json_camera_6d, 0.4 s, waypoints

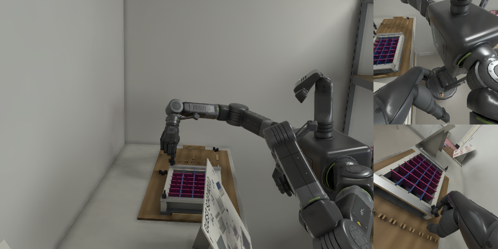R -59 144 1654, -4 97 25, -10 25 -96, 16, tips 15 21 124, 16 61 123, 7 44 74, -10 40 66, -21 39 60. L 345 195 1108, 52 85 3, 13 -4 -99, 96, tips 15 12 123, 21 -106 124, 4 -106 125, -13 -107 122, -28 -104 102. Base. Camera 659, 4 -97 -25
{"right": {"position": [-0.059, 0.144, 1.654], "rotation": [0.994, 0.062, -0.089, -0.101, 0.250, -0.963], "gripper": 0.016, "thumb": [0.015, 0.021, 0.124], "index": [0.016, 0.061, 0.123], "middle": [0.007, 0.044, 0.074], "ring": [-0.010, 0.040, 0.066], "little": [-0.021, 0.039, 0.060]}, "left": {"position": [0.345, 0.195, 1.108], "rotation": [0.843, -0.521, 0.131, 0.128, -0.042, -0.991], "gripper": 0.096, "thumb": [0.015, 0.012, 0.123], "index": [0.021, -0.106, 0.124], "middle": [0.004, -0.106, 0.125], "ring": [-0.013, -0.107, 0.122], "little": [-0.028, -0.104, 0.102]}, "base": [0.000, 0.000, 0.000]}

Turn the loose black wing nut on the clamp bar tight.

{"right": {"position": [-0.083, 0.145, 1.640], "rotation": [0.993, 0.062, -0.099, -0.111, 0.247, -0.963], "gripper": 0.026, "thumb": [0.015, 0.022, 0.124], "index": [0.015, 0.082, 0.126], "middle": [0.007, 0.043, 0.075], "ring": [-0.010, 0.040, 0.066], "little": [-0.021, 0.039, 0.059]}, "left": {"position": [0.346, 0.196, 1.106], "rotation": [0.839, -0.526, 0.138, 0.138, -0.041, -0.990], "gripper": 0.096, "thumb": [0.015, 0.012, 0.123], "index": [0.021, -0.106, 0.124], "middle": [0.004, -0.106, 0.125], "ring": [-0.013, -0.107, 0.122], "little": [-0.028, -0.104, 0.102]}, "base": [0.000, 0.000, 0.000]}
